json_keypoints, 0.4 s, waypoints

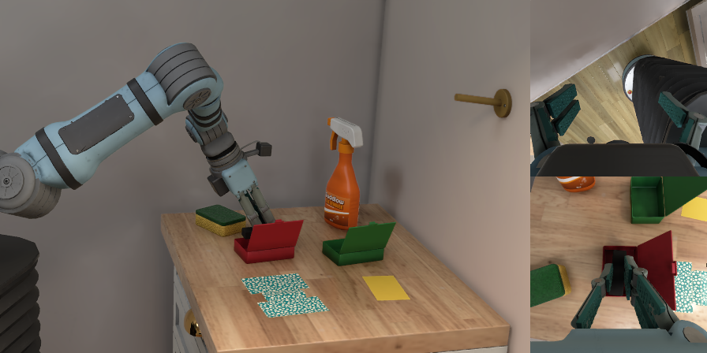R 426 -489 68, 31 -40 -87, -79 -62 0, 18. L 252 290 90, 0 0 -100, 0 -100 0, 120. Camera -1101 -888 674, 92 24 -31, 26 -96 4
{"right": {"points": [389.0, -441.9, 171.7, 440.6, -477.7, 67.7, 411.0, -500.9, 67.8]}, "left": {"points": [252.1, 289.6, 210.0, 252.1, 219.6, 90.1, 252.0, 359.6, 90.0]}}

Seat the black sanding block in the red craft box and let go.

{"right": {"points": [390.5, -442.7, 141.8, 441.9, -478.6, 37.8, 412.3, -501.6, 37.8]}, "left": {"points": [252.4, 289.6, 209.9, 252.3, 219.5, 90.0, 252.2, 359.5, 89.9]}}
